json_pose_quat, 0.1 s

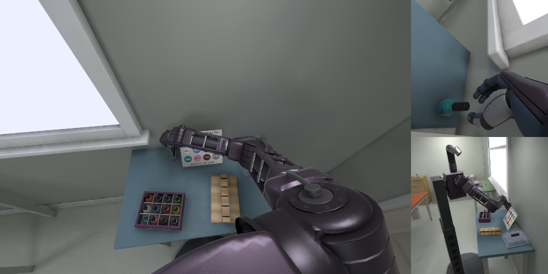R 565 -84 100, 22 -26 -94, 76 64 0, 23, tips 12 21 104, 20 57 105, 5 57 105, -9 34 55, -18 33 50. Base. Camera 117 -36 718, 54 -27 -80, -46 -89 0
{"arm": {"position": [0.565, -0.084, 0.100], "rotation": [0.157, 0.415, 0.893, -0.074], "gripper": 0.023, "thumb": [0.012, 0.021, 0.104], "index": [0.020, 0.057, 0.105], "middle": [0.005, 0.057, 0.105], "ring": [-0.009, 0.034, 0.055], "little": [-0.018, 0.033, 0.050]}, "base": [0.000, 0.000, 0.000]}

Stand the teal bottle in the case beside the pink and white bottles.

{"arm": {"position": [0.562, -0.083, 0.086], "thumb": [0.012, 0.022, 0.104]}}
